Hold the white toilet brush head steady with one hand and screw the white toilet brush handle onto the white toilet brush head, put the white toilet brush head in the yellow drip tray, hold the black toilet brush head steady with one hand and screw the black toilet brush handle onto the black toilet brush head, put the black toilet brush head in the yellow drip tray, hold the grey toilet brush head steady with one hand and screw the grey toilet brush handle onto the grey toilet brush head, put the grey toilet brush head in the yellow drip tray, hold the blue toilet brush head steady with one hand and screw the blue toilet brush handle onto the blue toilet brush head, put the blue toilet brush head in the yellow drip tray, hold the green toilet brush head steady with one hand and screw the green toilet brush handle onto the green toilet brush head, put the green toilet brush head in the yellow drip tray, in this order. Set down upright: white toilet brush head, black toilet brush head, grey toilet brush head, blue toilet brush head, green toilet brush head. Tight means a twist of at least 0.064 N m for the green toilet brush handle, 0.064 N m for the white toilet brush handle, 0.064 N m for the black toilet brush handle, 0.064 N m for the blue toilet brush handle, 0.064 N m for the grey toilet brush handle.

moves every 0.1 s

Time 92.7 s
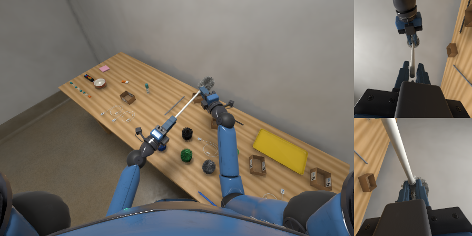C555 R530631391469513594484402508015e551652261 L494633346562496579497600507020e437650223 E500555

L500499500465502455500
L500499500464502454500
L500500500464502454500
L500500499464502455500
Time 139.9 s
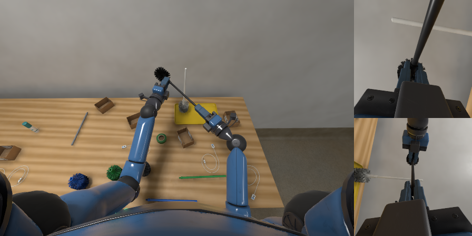C555 R520629360438497579479404480009e550653237 L484627406532498595498600502015e449649274 E500555

R500500500500500501500
R500500500489499514500
R500499500474499533500
R500499500467498543500
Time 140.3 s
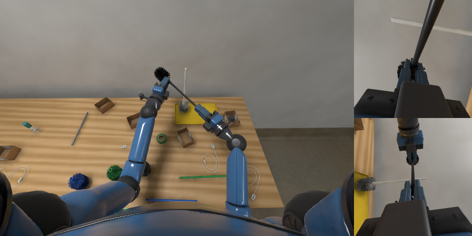C555 R520629360438497579495400492009e550653237 L484627406532498595498600503015e449649274 E500555

R500499500465498545500
R500499500464498546500
R500499500464498546500
R500499500465498546500
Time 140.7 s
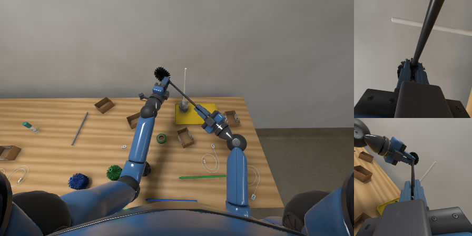C555 R520629360438498579557430543009e550653237 L484627406532498595498600503015e449649274 E500555

R500500500465499546500
R500499500465499546500
R500499500465498546500
R500499500465498546500
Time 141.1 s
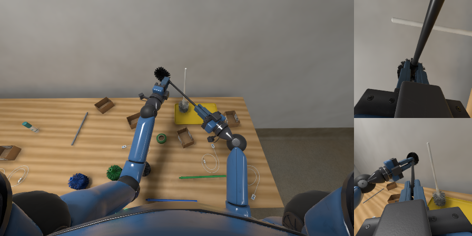C555 R520629360438497578576523561009e550653237 L484627406533498595498600503015e449649275 E500555

R500499500464499546500
R500499500464499546500
R500500500465499546500
R500500500465499546500
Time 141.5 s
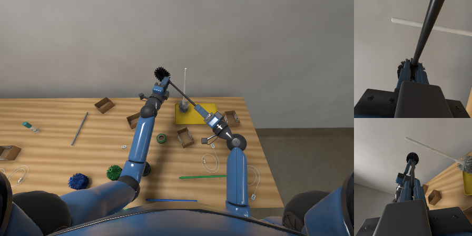C555 R520629360438497578532591528009e550653237 L484627406533498595498600502015e449649275 E500555

R500499500465499545500
R500499500465499545500
R500500500464499546500
R500500500464499546500
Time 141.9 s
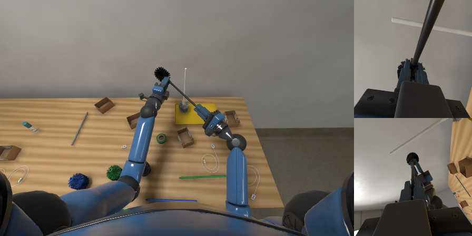C555 R520629360438497578472594481009e550653237 L484627406533498595498600502015e449649275 E500555

R500500500465499546500
R500499500465499546500
R500499500464498546500
R500499500464498546500
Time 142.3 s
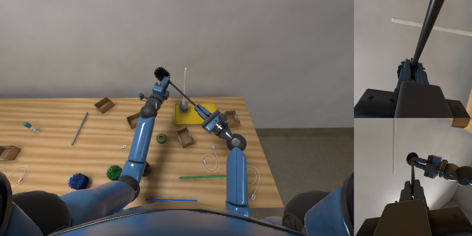C555 R520629360438497578425532442009e550653237 L484627406533498595498600502015e449649275 E500555

R500500500465499546500
R500500500465499546500
R500499500465499545500
R500499500475499531500
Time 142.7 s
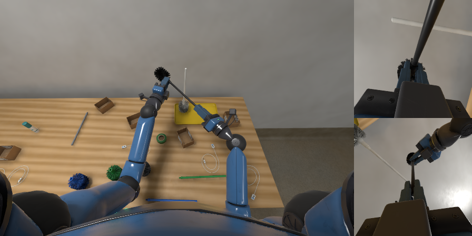C555 R520629360438497578440437450009e550653237 L484627406532498595498600503015e449649275 E500555

R500499500490500513500
hold
hold
R500500500501500500515
